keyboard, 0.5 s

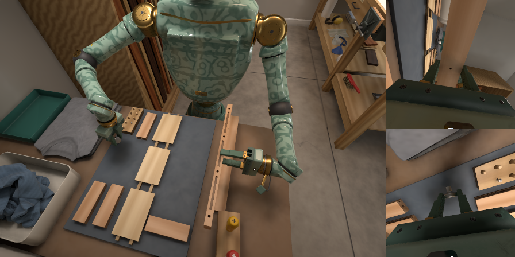R -352 698 469, -8 100 -2, 36 4 93, 31. L 85 607 326, -97 2 24, -2 -100 1, 50. Base. Camera 1569, -3 80 60, 100 3 0

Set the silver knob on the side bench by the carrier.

R> d131 r34 s10 k18 e15 l19 x31 L> x10
